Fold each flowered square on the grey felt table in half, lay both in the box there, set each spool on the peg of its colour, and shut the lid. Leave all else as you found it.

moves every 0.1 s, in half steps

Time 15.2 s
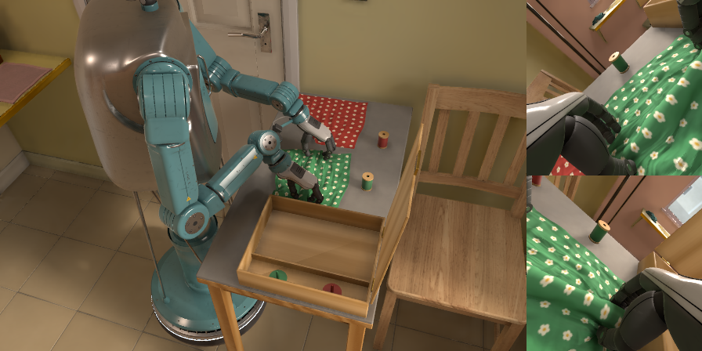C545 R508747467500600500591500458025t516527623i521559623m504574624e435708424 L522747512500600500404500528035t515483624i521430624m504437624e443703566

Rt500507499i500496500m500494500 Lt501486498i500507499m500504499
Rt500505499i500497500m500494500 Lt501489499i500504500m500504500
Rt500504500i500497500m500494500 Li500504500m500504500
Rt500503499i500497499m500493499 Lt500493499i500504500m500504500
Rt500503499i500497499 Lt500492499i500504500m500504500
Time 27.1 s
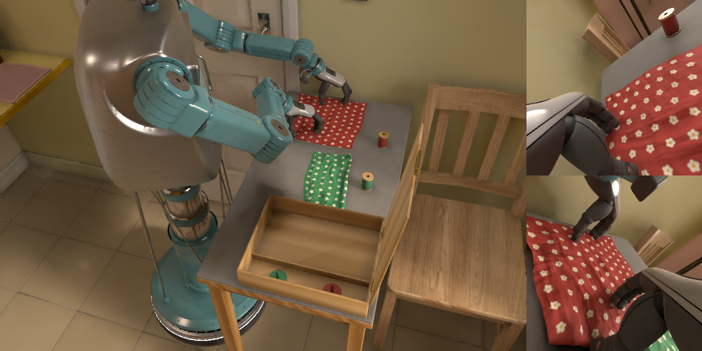C545 R513746540506600501598494516057t515511624i521583626m504583625e487686463 L540746579500600500400500498058t515489625i521416626m504417625e447687598

hold
Rt500498500 Li500501500m500501500
Lt500495500i500504500m500502500
R503494499 Lt501491499i500507500m500504500
R505486498
R515482496499506502500 Lm500505500
R524484491499514502500t500501500 Li500504500m500506500
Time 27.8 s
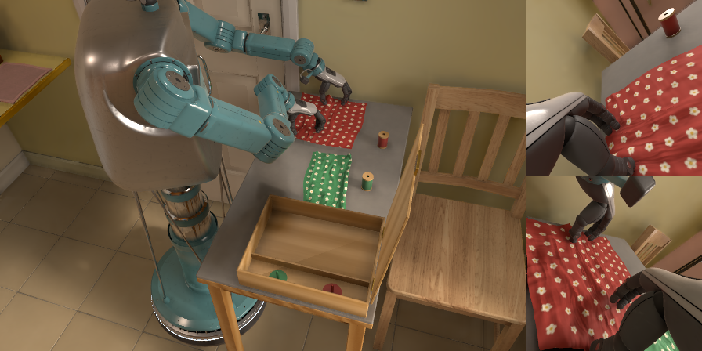C545 R515743540505600501599495514059t515510624i521583626m504583625e488685463 L541746579501600500400501498047t516482624i521421626m504419625e447687598

R532492489500522504500
R537500487499528506500 Lt499500500
R535508488499526506500 Lm500503500
R528512489498520504500e504488515
R516514494499512502500e506488512 Lm500502500
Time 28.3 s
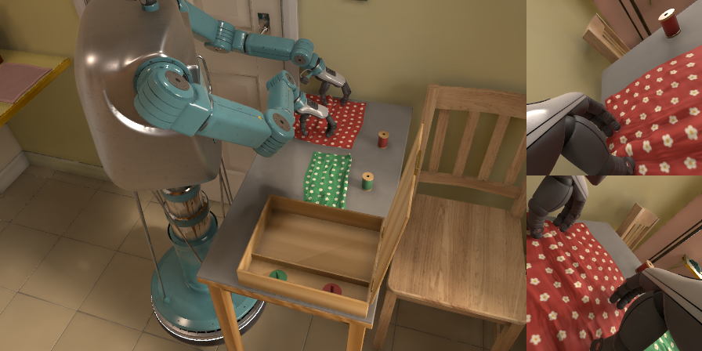C545 R523744536500600500600500493058t515510624i521583626m504583625e488683466 L541746579501600500400501498044t515482624i521423626m504423625e447687598

R507516499e505492509
R500516500500502500500e500498504
R500512500
Lt500501500
hold
Lm500502500
Rt501500500
Rt501502500i500499500m500499500 Lt500499500
Rt501505500i500495500m500495500 Lt500495499i500505499m500504499
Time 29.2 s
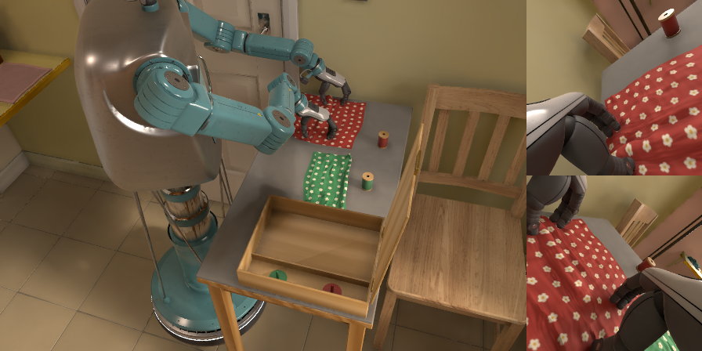C545 R523746536500600500600500491058t515510624i521583626m504583625e489682467 L541746579501600500400501499044t515482624i521424626m504423625e447687598

Lt500490499i500507499m500505499
Rm500495500 Lt501488498i500509498m500506499
Rt500505500i500495500m500495500 Lt501490498i500509498m500505499
Rm500495500 Lt500492499i500508499m500505500
Rt500505500m500495500 Li500505500m500505500
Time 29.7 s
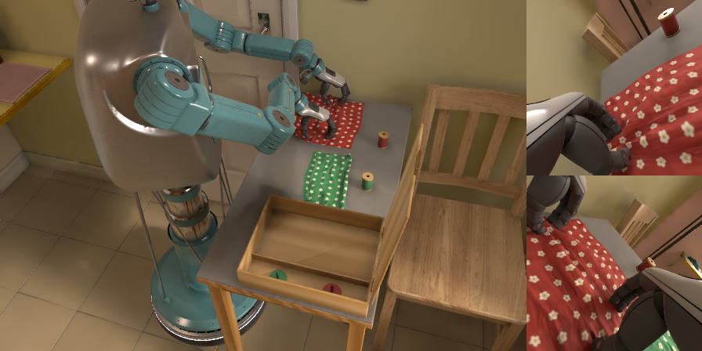C545 R523746536501600500600499491051t515513624i521581626m504576625e489682467 L540747579501600500400501499023t516469622i521434624m504429624e447688598

Ri500495500m500495500 Lt500496500i500504500m500505500
Rt501505500m500495500 Lt500496499i500504499m500506499
Ri500495500m500495500 Lt500496499i500504499m500506499
Rt501505500i500495500m500495500 Lt500496499
Rt500505500i500495500m500495500 Li500502500m500504500
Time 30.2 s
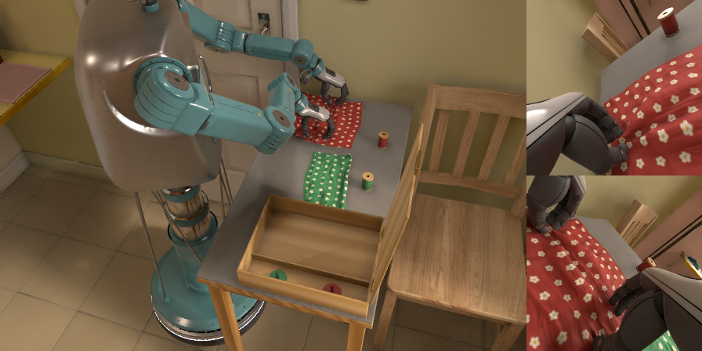C545 R523746537501600500600499491044t515515625i521579626m504568625e489682467 L540747579500600500400500499011t516463621i521440623m504435624e447688598

Rt500505500i500494500m500495500 L500502500t500498500i500502500
Rt500506500m500495500 Lt500498500i500502500m500503500
Ri500494499m500495500 Lt500498500i500503500m500504500
Rt501506500i500499499m500495500 Lt500497500
Rt501507499m500495500 Li500502500m500504500
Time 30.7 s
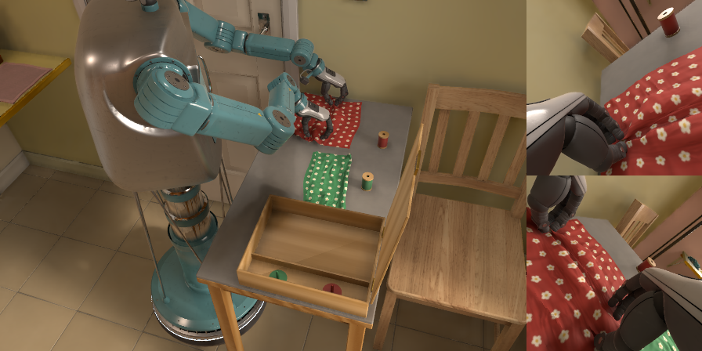C545 R523746537500600500600500491035t514518625i521574625m504561625e489682467 L540747579500600500400500499005t516460621i521443623m504438624e447687598

Rt501507500m500495500 Lt500497500i500502500
Rt501502500m500495500 Li500503499m500504499
Rm500495500 Lt500497499
Rm500494499 Lt500497499i500503499m501504499
Rm500494499
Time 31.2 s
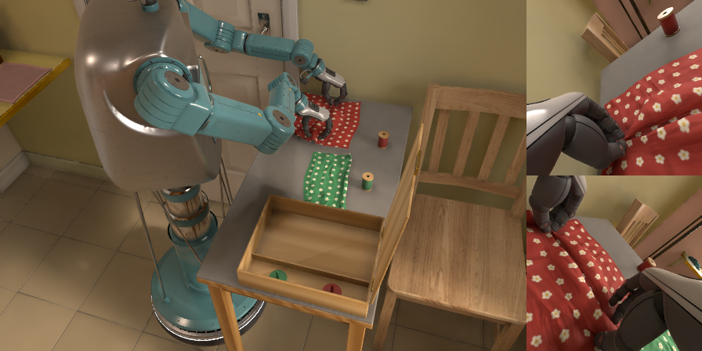C545 R523746537500600500600500491032t515519625i521577625m504555626e489682467 L540747579500600500400500498000t516458621i521444623m504442624e447688598

hold
Rm500496500 Li500504500
Rm500496500
Rt501508499i500498500m500500499 Lt500496499
Rt501513498i500494500m500499499 Li499504499m500502500
